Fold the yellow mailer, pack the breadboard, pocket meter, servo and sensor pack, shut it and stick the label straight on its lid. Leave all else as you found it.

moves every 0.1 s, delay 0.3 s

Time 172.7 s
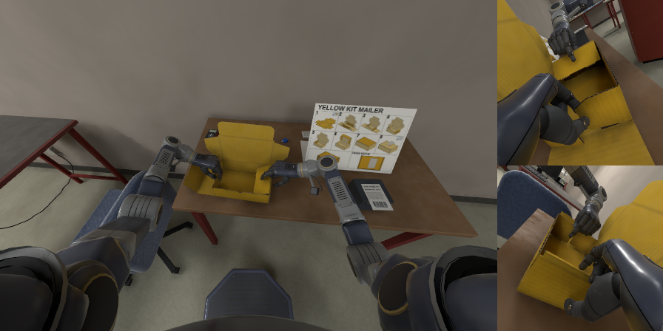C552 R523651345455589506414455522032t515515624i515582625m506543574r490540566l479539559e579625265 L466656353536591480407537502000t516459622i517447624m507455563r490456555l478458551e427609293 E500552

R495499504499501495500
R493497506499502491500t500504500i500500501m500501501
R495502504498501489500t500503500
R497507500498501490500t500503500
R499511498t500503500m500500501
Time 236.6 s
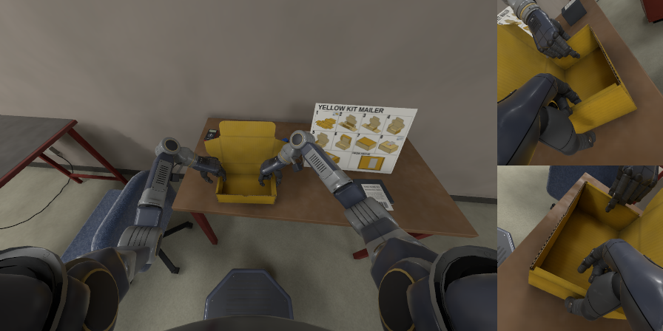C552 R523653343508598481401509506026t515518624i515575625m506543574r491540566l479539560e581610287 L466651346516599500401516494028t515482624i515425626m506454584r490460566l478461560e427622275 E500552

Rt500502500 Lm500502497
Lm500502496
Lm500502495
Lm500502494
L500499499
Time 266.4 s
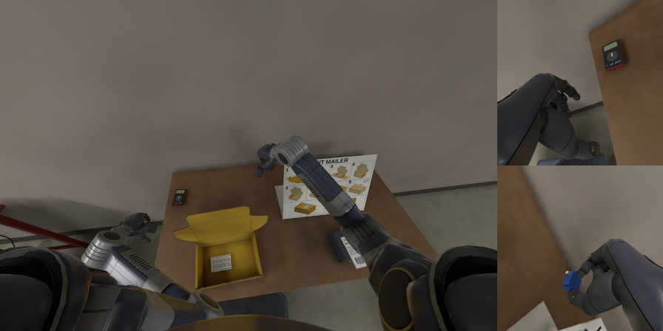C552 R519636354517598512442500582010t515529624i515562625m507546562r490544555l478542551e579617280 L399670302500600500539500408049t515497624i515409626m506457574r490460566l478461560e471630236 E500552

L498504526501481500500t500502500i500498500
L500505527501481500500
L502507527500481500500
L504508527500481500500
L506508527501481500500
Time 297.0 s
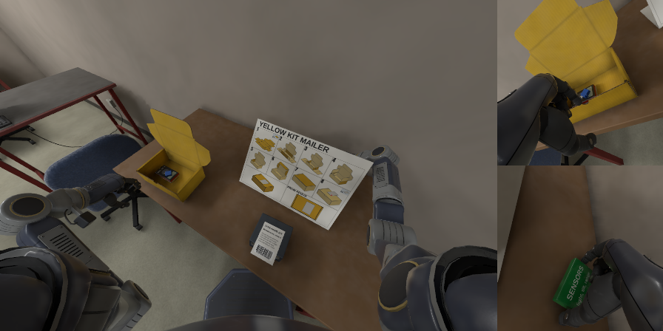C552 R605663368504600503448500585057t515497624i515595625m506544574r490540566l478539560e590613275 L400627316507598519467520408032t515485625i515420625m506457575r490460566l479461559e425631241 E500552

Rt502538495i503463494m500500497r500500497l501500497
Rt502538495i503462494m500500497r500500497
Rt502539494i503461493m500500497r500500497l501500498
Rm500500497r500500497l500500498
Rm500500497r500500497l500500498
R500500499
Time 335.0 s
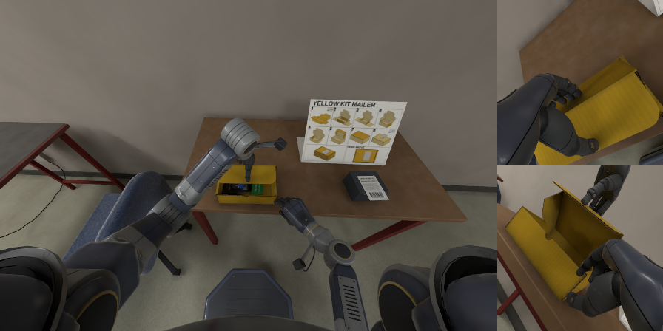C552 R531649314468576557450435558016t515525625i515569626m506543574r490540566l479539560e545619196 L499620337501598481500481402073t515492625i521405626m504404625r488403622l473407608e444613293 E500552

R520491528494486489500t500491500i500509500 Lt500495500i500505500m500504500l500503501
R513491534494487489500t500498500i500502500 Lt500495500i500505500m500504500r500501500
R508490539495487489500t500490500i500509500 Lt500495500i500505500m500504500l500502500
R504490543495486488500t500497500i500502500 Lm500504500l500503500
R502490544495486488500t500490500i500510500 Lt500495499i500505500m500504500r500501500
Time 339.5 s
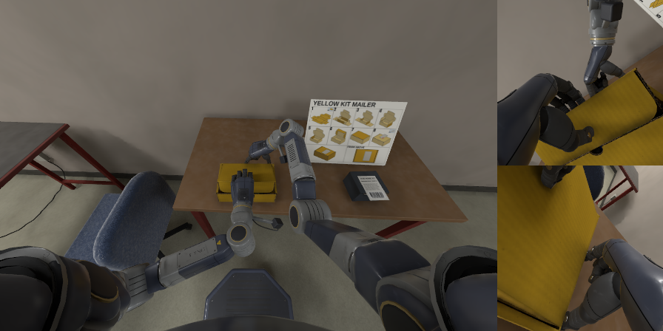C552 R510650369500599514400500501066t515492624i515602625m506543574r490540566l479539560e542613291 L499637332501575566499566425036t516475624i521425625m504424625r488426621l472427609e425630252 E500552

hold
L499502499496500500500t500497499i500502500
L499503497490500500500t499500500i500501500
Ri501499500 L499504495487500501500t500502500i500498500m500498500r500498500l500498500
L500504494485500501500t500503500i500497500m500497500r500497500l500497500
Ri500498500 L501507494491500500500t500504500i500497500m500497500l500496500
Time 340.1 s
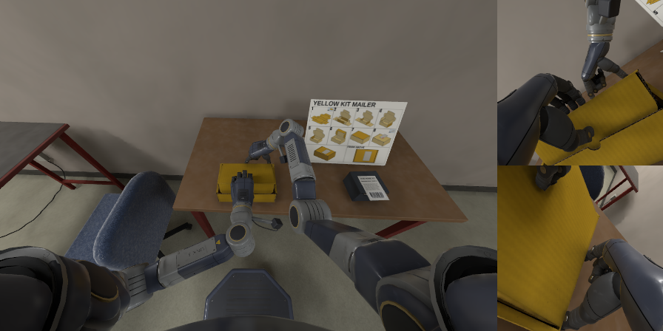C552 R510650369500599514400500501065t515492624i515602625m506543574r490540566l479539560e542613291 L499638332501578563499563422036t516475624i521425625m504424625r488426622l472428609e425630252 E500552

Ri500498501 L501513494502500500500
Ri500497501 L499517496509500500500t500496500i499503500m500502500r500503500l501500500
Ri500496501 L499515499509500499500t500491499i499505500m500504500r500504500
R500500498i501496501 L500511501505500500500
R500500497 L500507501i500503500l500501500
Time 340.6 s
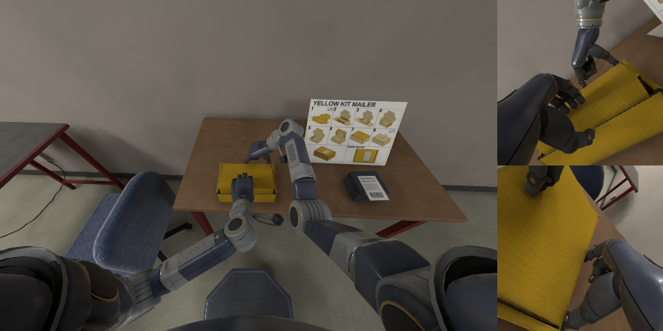C552 R510650369500599514400500501064t515492624i515600625m506543574r490540566l479539560e542613291 L499642329500587550499550413044t515479624i522421625m504420625r488423622l472424609e428631249 E500552

R500500496i501498501 L500505501499500500500i500503500m500502500r500502500l500502500
L500505502
Ri501497500 L500505502t501497500
Rt501500500i501497500
Ri502499500
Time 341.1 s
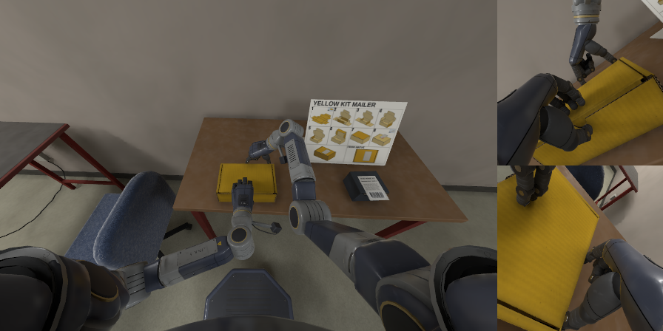C552 R510650369500599514400500502063t514492624i515596626m506543574r490540566l479539560e542614291 L499647329501582557499557418033t515472623i521425625m504423625r488427622l473425609e424629253 E500552

Rt502500500
hold
Ri502499501
Rt502500500i502498501
hold
Rt502502500
Rt503504501i503498501
hold
Ri503498500
Ri503498500
Ri502499500
hold
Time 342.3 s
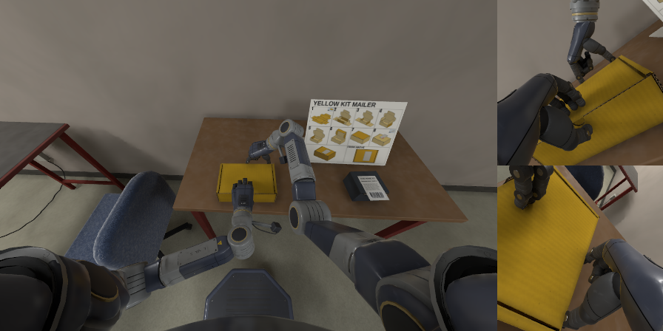C552 R510649369500599514400500502060t515494624i515596627m506543574r490540566l479539560e542614291 L499648329501583556499556417031t515471624i521426625m504424625r488429622l473426609e424629253 E500552

hold
hold
Ri502498501
hold
hold
hold
Rt501501500
hold
Ri501498500
hold
hold
hold
Rt502500500
hold
Ri502499501
Ri502498501
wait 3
Lt501498500
Ri502498500
hold
Ri502499500
hold
hold
Ri502499501
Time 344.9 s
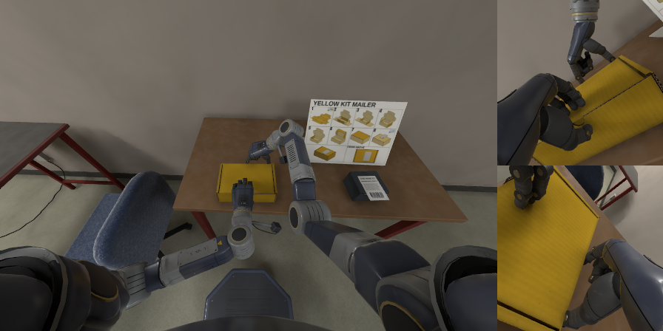C552 R510650369500599514400500502058t515495624i515594626m506543574r490540566l479539560e542614291 L499648329501583556499556417032t515472624i521426625m504424625r488429622l473426609e424629253 E500552

Ri503498501
hold
hold
hold
hold
Ri502498501
hold
hold
hold
Ri502498500
hold
Ri501499500
hold
hold
hold
hold
hold
hold
Ri502498501
hold
hold
hold
Ri502498500
Ri502499500
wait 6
Ri502499501
hold
hold
Lt502498500
Ri502498500
Ri502499500
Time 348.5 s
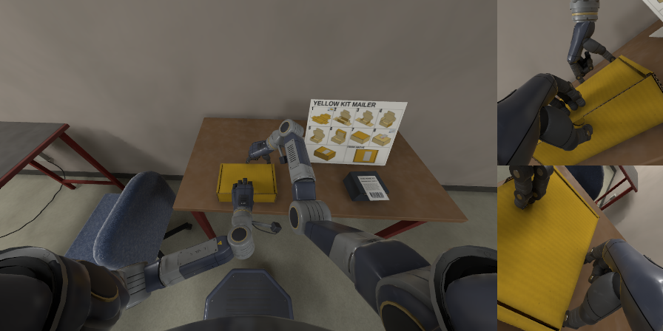C552 R510649369500599514400500502059t516495624i515596627m506543574r490540566l479539560e542614291 L499648329501583556499556417032t515472624i521426625m504424625r488429622l473426609e424629253 E500552

Rt501500500
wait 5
Rt502500500
hold
hold
hold
Ri502499501
hold
Rt503500500
Ri503498500
Ri503499500
Ri503501500
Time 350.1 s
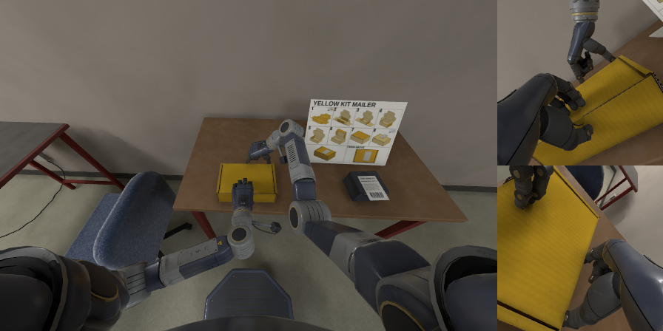C552 R510649369500599514400500502060t516495624i515597626m506543574r490540566l479539560e542614291 L499648329501583556499556417032t516472624i521426625m504424625r488429622l473426609e424629253 E500552

Ri502502500
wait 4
Lt500497500
Ri501500500
hold
Ri501501500 Lt501498499
Lt501499500
Lt501500500i500499500
Lt501497500i500501500
Lt501496499
hold
Lt500497499
Ri502501499
hold
hold
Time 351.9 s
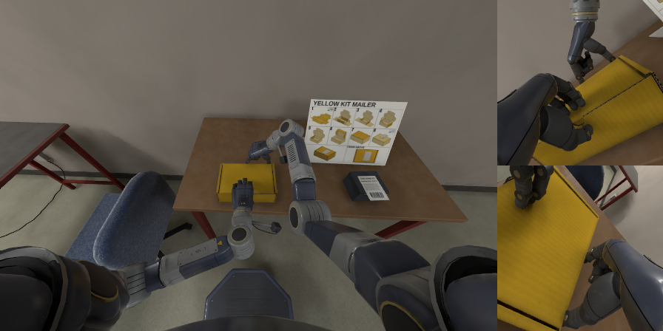C552 R510650369500599514400500502059t516496624i515597626m506543574r490540566l479539560e542614291 L499648329501583556499556417032t515472624i521426625m504424625r488429622l473426609e424629253 E500552

R500500497
Ri501501500
Ri501500501
Ri501499501
Ri502498501
Ri502497501
hold
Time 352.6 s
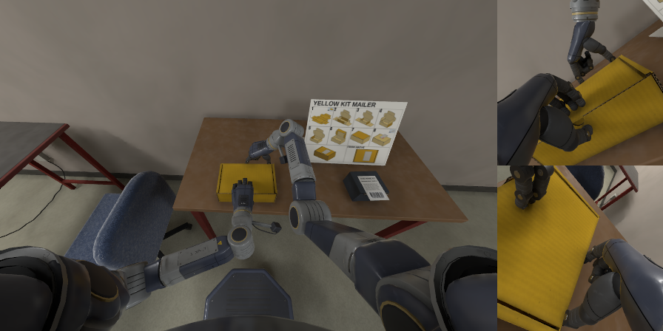C552 R510649369500599514400500502059t516496624i515597626m506543574r490540566l479539560e542614291 L499648329501583556499556417032t515472624i521427625m504424625r488429622l473426609e424629253 E500552

hold
hold
hold
Ri502499500
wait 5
Ri501499501
Ri501498501
Ri502497501
Ri502497500
Ri502498500
Ri502500500
L499496500497500500500t500499500
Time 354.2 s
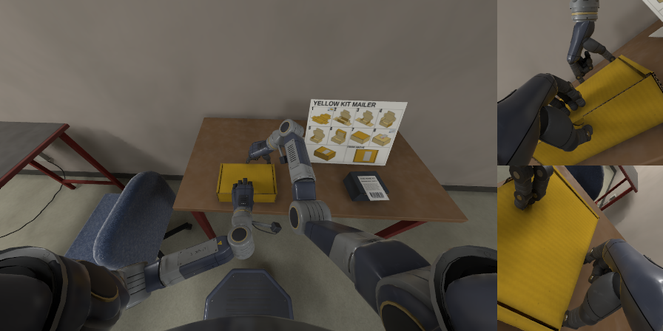C552 R510649369500599514400500502059t516495624i515595627m506543574r490540566l479539560e542614291 L500648329501583556499556417032t515472624i521427625m504424625r488429622l473426609e424629253 E500552

Rt502502501i502498501 L499489498492500500500t500501500i500499500
R504485500502503502500i501497501 L497476498489501500500t500501500i500498500m500498500r500498500l500498500e517507485
R509464504505509506500t499503502i501495502 L495464497488501499500t500499500i500501500m500501500r500499500l500499500e531510476
R523459503507514508500t497500500i499500500 L483468502487503497500t500503500m500502500r500499500e525507480
R538468496506515509500i498505498 L471479510487506495500t500502501m500501500r500502500l500501500e506502493
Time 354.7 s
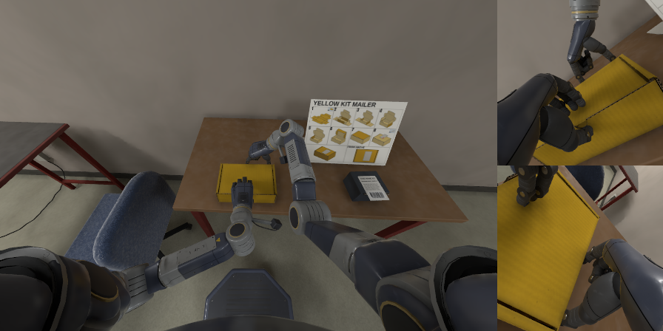C552 R510649368500599514400499502057t518496624i516594627m506543574r490540566l479539560e542614290 L499645329501587549499549413033t515474624i521426625m504424625r488429622l473426609e426630251 E500552

R547477492506514509500t498501499i498504498 L463485517488507494500i500504500m500505500r500503500l500503500e490497507
R550481490506513508500t499499500i499503499 L461487518488507494500t500499500i500505500r500504500l500504500
R551484487506514508500t500512501i500490501m500500499r500501499l500500499e508511485 L462487518487508493500t500497500i500505500m500505500r500505500l500505500
R551485484506514508500t500504500i500497500m500501500r500501500l500500499 L463486518487508493500t500495500i500505500m500505500r500505500l500505500
R549487480506514508500m500500501l500499500 L463487518487507493500i500505500m500505500r500505500l500505500
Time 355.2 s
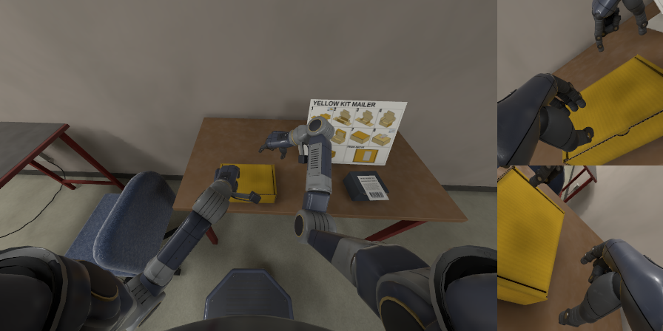C552 R527632368490596527405483525056t515498625i515595626m506543574r490540566l479539560e545619285 L486633333511596527494527404032t515476625i521430625m504428625r488430622l473427609e432632246 E500552

R548490475506514509500t500499499i500501499m500500501r500500501l500500501 L463487517488507493500t500496500i500504500m500505500l500504500
R546494470506514509500t500502499 L474490511492505494500t500499500i500501500m499500500
R544496467506514508500t500503500i500497500 L490495504496502497500t501490497i500505498m500502499
R543498465506513508500t500505500i500496500 Lt500498500i500501500m500501500
R543499464506513508500t500505500 Lt501492498i500504499m500503499
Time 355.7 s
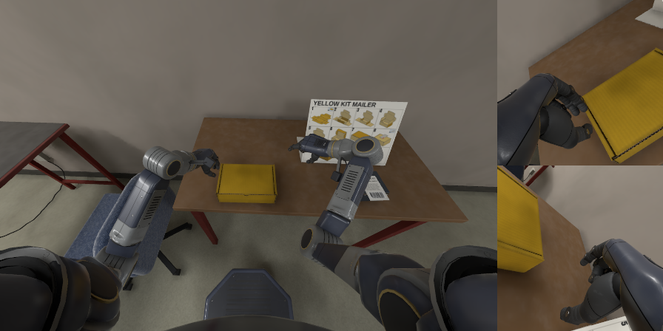C552 R554625358484589542419464546049t515503625i515591626m506544575r490541566l479539560e550626274 L466626342525597502483506402019t515470625i521437625m504435625r488437622l472435609e414623261 E500552

R542499463505513508500t500504500i500497500 Lt501487496i500507498m500504499
R540499463505513508500t500504500i500497500 Lt499504501i500498501m500501501
R540499463506514508500t500504500i500496500 Lm500500501
R541499464506514509500t500504500i500495500
R541500464506513509500t500503500 Lt500504501
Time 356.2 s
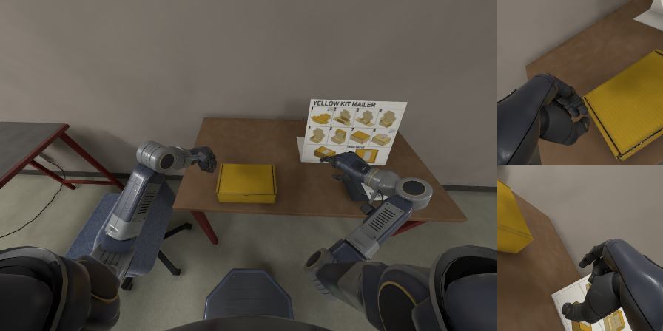C552 R577623339483581556439447559040t515509624i515586626m506544575r490541566l479539560e552632259 L465626343526597499482504402001t516457621i521444623m504439624r488437622l472435609e411621263 E500552

R541501464506514508500t500503500i500496500
R542503467506514508500t500503500i500495500
R542506471506514509500t500504500i500495500
R544512477506514509500t500504500i500494500
R546519483506514508500t500504500i500494500
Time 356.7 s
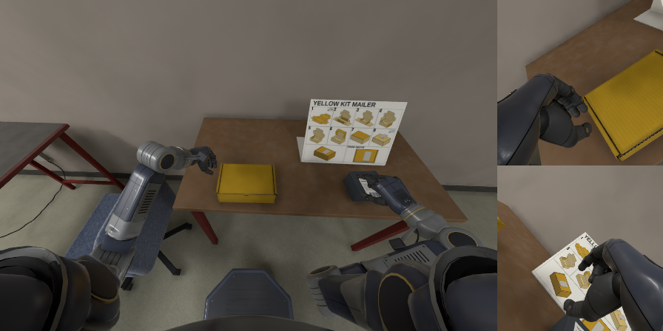C552 R600623320488572569466432565032t515514624i515579626m506544575r490541566l479539560e552633251 L465626343526597499482504402016t515469625i521438626m504438625r488437622l472435609e411621263 E500552

R544522488505513507500t500504500i500494500e513496518
R539522492505512506500t500504500e514495518
R526515495503508504500t500504500
Rt500504499i500494498m500500499r500500499l500500499
R501500499t500502500i500500499
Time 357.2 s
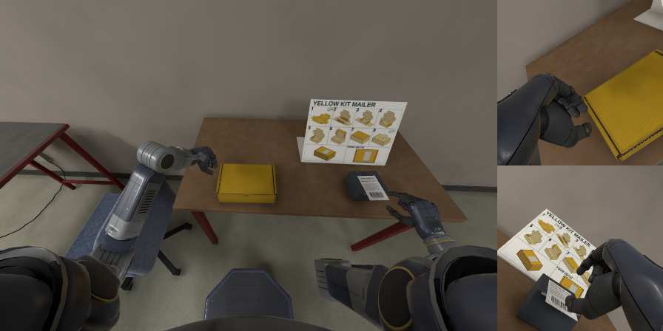C552 R624631311496562579494421561021t515520624i515570626m506544575r490541566l479539560e556632256 L465626343526597499482504402016t515469625i521438626m504438625r488437622l472435609e411621263 E500552

Ri500501500
R499499499500500500500
hold
L500499499
hold
L500499499
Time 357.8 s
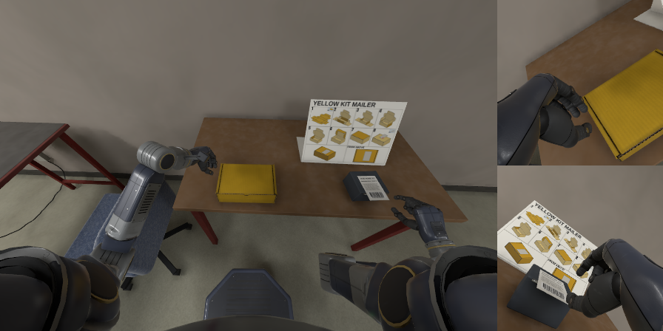C552 R629634310498560580499420560017t515524624i515569625m506544574r490540566l478539559e559631260 L465626343526597499482504402016t515469625i521438626m504438625r488437622l472435609e411621263 E500552

L500499499
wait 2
R499520504504500500500
R498538510508500500500
R498532516507500500500r500500501
R499514520504500500500
R499505521502500500500
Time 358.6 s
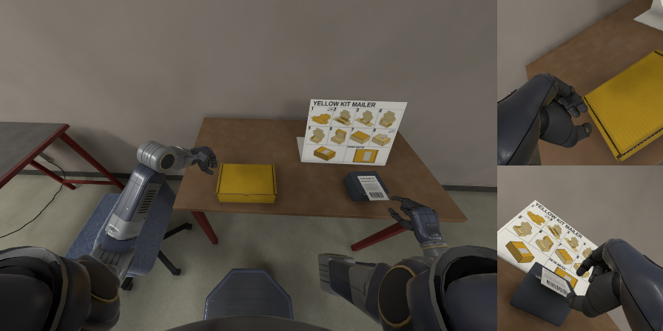C552 R628640312498557582499418557017t515524624i515569625m506544574r490540566l478539559e559631259 L466626343526597499482504402016t515469625i521438626m504438625r488437622l472435609e411621263 E500552

R499502519
R499501511501500500500
R499500503
hold
R500499499t500504500i500497500
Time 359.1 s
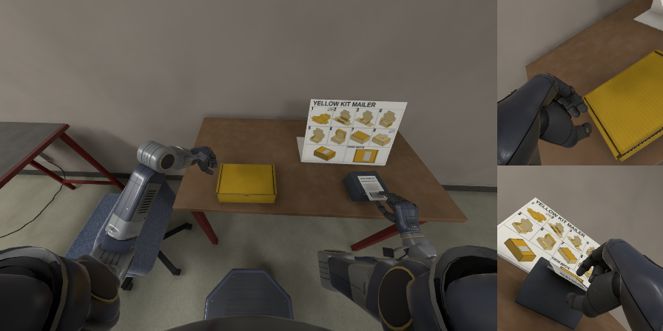C552 R628647322497552585499414552017t515524624i515569625m506544574r490540566l478539559e559631261 L466626343526597499482504402016t515469625i521438626m504438625r488437622l472435609e411621263 E500552

Rt500505500i500496500
Rt500505500i500496500
Rt500505500i500496500m500500501
Rt500501500i500499500
Rt500509497i501490497m500500499r500500498
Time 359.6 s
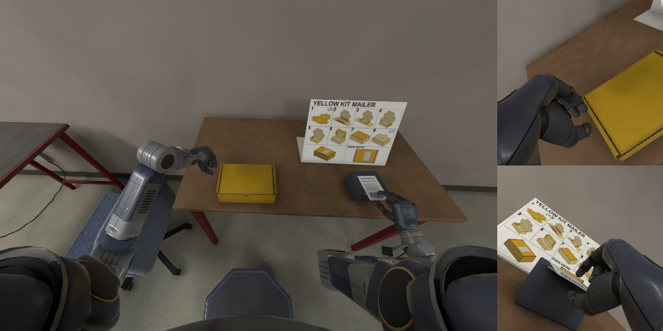C552 R628647323498551586499414551012t515528624i516566625m506544574r490540566l478539559e559631262 L466626343526597499482504402016t515469625i521438626m504438625r488437622l472435609e411621263 E500552

Rt500502500i500497500m499500500r500500499
Rt501508498i501492498m500500499r500500499
Rt502517494i503484494m500500497r500500497l501500498
Rt499497501i499503501m500500501r500500501l501500500
Rt499497501i499502501m500500501
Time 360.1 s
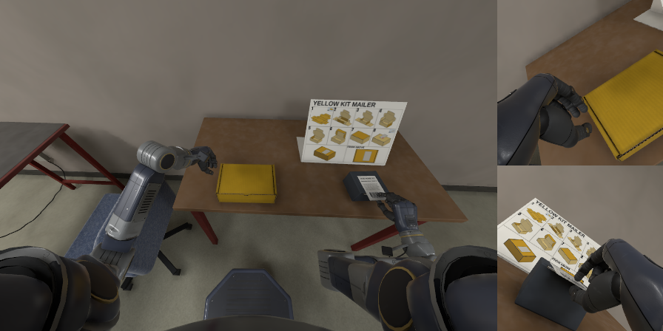C552 R628647323498551586499414551001t515535623i516559625m506543574r490540565l478539559e559631262 L466626343526597499482504402016t515469625i521438626m504438625r488437622l472435609e411621263 E500552

Rt501511496i502489495m500500499r500500499l500500499
Rt503527487i505474486m500500497r500500497l500500497
Rt504529485i505474485m500500497
Ri505473485m500500497r500500497l501501498
Rm500500497r500500497l501501498
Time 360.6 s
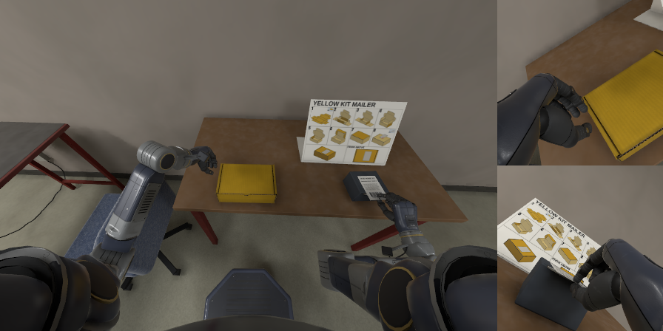C552 R628647323498551586499414551000t516540622i518554623m506544572r490540564l479539558e559631262 L466626343526597499482504402016t515469625i521438626m504438625r488437622l472435609e411621263 E500552

Rm500500497l500501498
Rm500500497r500500497l500500498
R500500498m500500497l500500498
R500497496m500500497r500501497l500501498
R500493493
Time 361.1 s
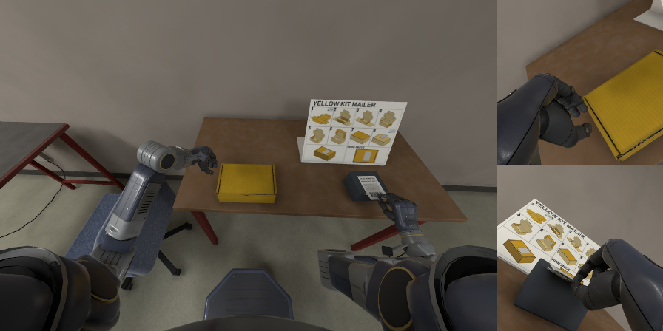C552 R628646323498551586499414551000t516542622i517552623m506544568r490540560l479540554e559631262 L466626343526597499482504402016t515469625i521438626m504438625r488437622l472435609e412621263 E500552

R500486491m500501498l500501499
R500480489t504528485i506473484m500501498r499501499l500501499
R499479492
R499478495500500500500
R499474498t504527486i506472483r500502499 L500500500
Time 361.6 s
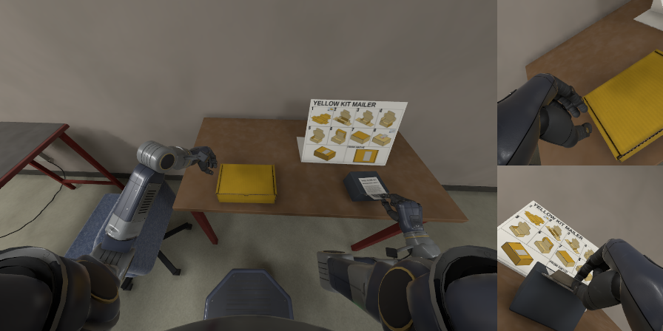C552 R628642320498551586499414551000t516543621i517552623m506545564r490541557l478541552e558631261 L466626343526597499482504402016t515469625i521438626m504438625r488437622l472435609e411621263 E500552

R500469500
R500465502
R499466503
R499478502
hold
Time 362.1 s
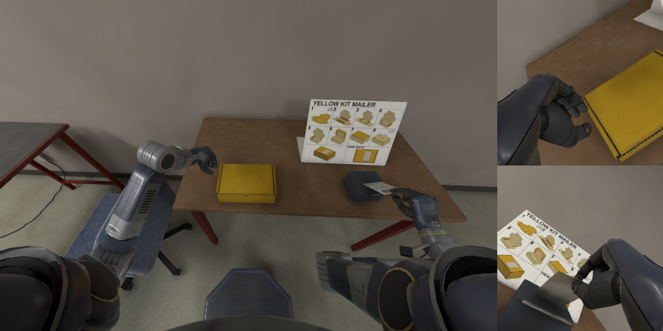C552 R628628319498552586499414552000t515543622i517552623m506545563r490543556l478542551e558631261 L466626343526597499482504402016t515469625i521438626m504438625r488437622l472435609e411621263 E500552

hold
hold
B496500500
B483500500
B468500500
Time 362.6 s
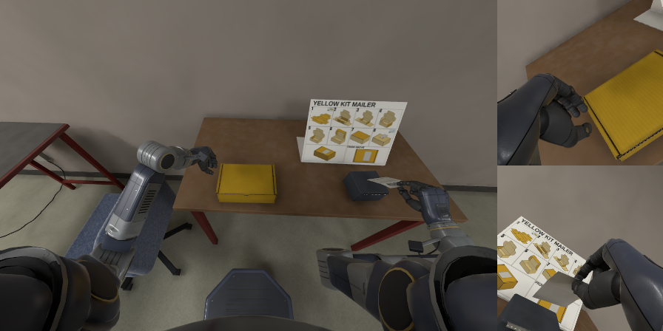C552 R628620320498552586499414552000t515543622i517552623m506545563r490543556l478542551e559630262 L466626343526597499482504402016t515469625i521438626m504438625r488437622l472435609e411621263 E500552

R500497493 B457500500
B455500500
B462500500
B477500500
hold
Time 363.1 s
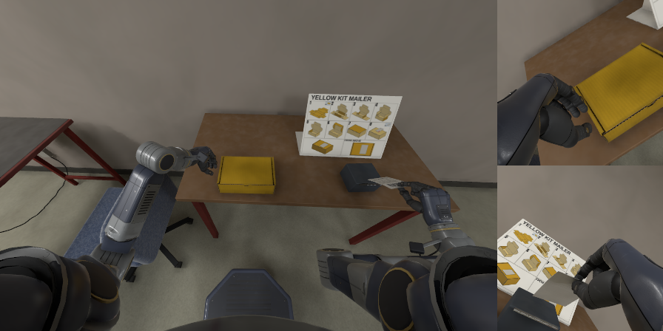C552 R628620319498551586499414551000t515543622i517552623m506545563r490543556l478542551e559630264 L466625342526597499482504402016t515469625i521438626m504438625r488437622l472435609e411621265 E500552

hold
hold
hold
hold
hold
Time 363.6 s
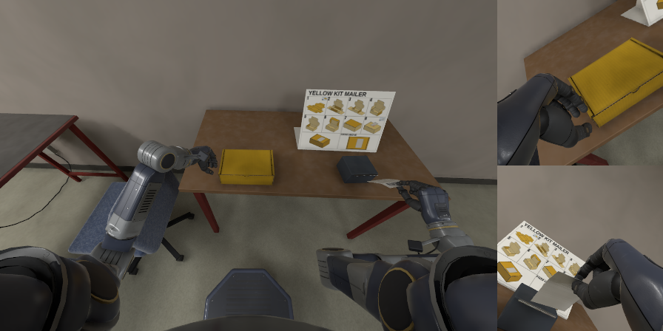C552 R628621320498552586499414552000t515543622i517552623m506545563r490543556l478542551e559630262 L466626343526597499482504402016t515469625i521438626m504438625r488437622l472435609e411621263 E500552

hold
hold
hold
hold
R479499506500501501500t505526486
